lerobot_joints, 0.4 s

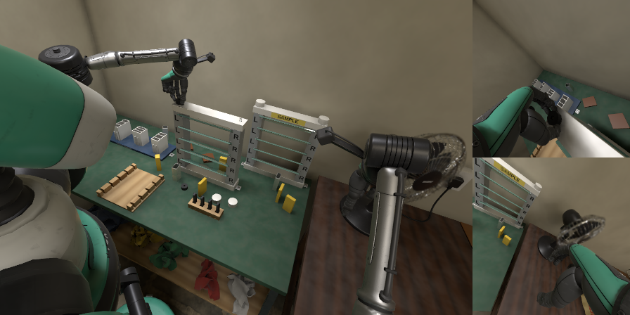R joints 75 31 -34 91 49 -97 18, 599 -174 361, 1 -2 -100, 96 27 1, 66, tips 15 6 125, 23 87 126, 6 87 126, -10 40 66, -21 39 60. L joints 134 68 -119 91 68 -110 108, 476 501 339, 1 -1 -100, 11 -99 1, 26, tips 14 -26 124, 24 -65 125, 6 -69 125, -10 -40 66, -21 -39 60. Torso joints 255. Base. Camera 159 -281 721, 50 61 -62, 82 -57 10
{"right_j1.pos": 74.5, "right_j2.pos": 31.3, "right_j3.pos": -34.4, "right_j4.pos": 91.3, "right_j5.pos": 49.4, "right_j6.pos": -97.2, "right_j7.pos": 18.1, "right_grip.pos": 68, "right_thumb_x.pos": 15.4, "right_thumb_y.pos": 6.4, "right_thumb_z.pos": 124.6, "right_index_x.pos": 23.5, "right_index_y.pos": 86.8, "right_index_z.pos": 125.7, "right_middle_x.pos": 6.0, "right_middle_y.pos": 87.0, "right_middle_z.pos": 125.8, "right_ring_x.pos": -9.7, "right_ring_y.pos": 40.1, "right_ring_z.pos": 66.1, "right_little_x.pos": -21.0, "right_little_y.pos": 39.0, "right_little_z.pos": 59.7, "left_j1.pos": 134.1, "left_j2.pos": 68.4, "left_j3.pos": -118.6, "left_j4.pos": 91.4, "left_j5.pos": 68.4, "left_j6.pos": -110.3, "left_j7.pos": 108.3, "left_grip.pos": 27, "left_thumb_x.pos": 14.5, "left_thumb_y.pos": -26.0, "left_thumb_z.pos": 124.0, "left_index_x.pos": 23.9, "left_index_y.pos": -65.2, "left_index_z.pos": 125.3, "left_middle_x.pos": 6.0, "left_middle_y.pos": -68.6, "left_middle_z.pos": 124.9, "left_ring_x.pos": -9.7, "left_ring_y.pos": -40.3, "left_ring_z.pos": 66.2, "left_little_x.pos": -21.5, "left_little_y.pos": -38.9, "left_little_z.pos": 59.6, "t1.pos": 254.7, "forward.pos": 0.0, "left.pos": 0.0, "turn_left.pos": 0.0}

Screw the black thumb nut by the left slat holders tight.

{"right_j1.pos": 74.6, "right_j2.pos": 31.3, "right_j3.pos": -34.5, "right_j4.pos": 91.3, "right_j5.pos": 49.3, "right_j6.pos": -97.2, "right_j7.pos": 18.2, "right_grip.pos": 68, "right_thumb_x.pos": 15.4, "right_thumb_y.pos": 6.5, "right_thumb_z.pos": 124.6, "right_index_x.pos": 23.9, "right_index_y.pos": 87.0, "right_index_z.pos": 125.7, "right_middle_x.pos": 6.4, "right_middle_y.pos": 87.3, "right_middle_z.pos": 125.8, "right_ring_x.pos": -9.8, "right_ring_y.pos": 40.2, "right_ring_z.pos": 65.4, "right_little_x.pos": -20.8, "right_little_y.pos": 39.0, "right_little_z.pos": 59.8, "left_j1.pos": 134.0, "left_j2.pos": 68.5, "left_j3.pos": -118.6, "left_j4.pos": 91.3, "left_j5.pos": 68.4, "left_j6.pos": -110.2, "left_j7.pos": 108.3, "left_grip.pos": 5, "left_thumb_x.pos": 19.2, "left_thumb_y.pos": -61.8, "left_thumb_z.pos": 109.6, "left_index_x.pos": 20.9, "left_index_y.pos": -46.7, "left_index_z.pos": 118.9, "left_middle_x.pos": 5.9, "left_middle_y.pos": -51.0, "left_middle_z.pos": 118.9, "left_ring_x.pos": -9.7, "left_ring_y.pos": -40.4, "left_ring_z.pos": 61.0, "left_little_x.pos": -20.4, "left_little_y.pos": -40.4, "left_little_z.pos": 54.9, "t1.pos": 254.7, "forward.pos": 0.2, "left.pos": -0.1, "turn_left.pos": 0.0}
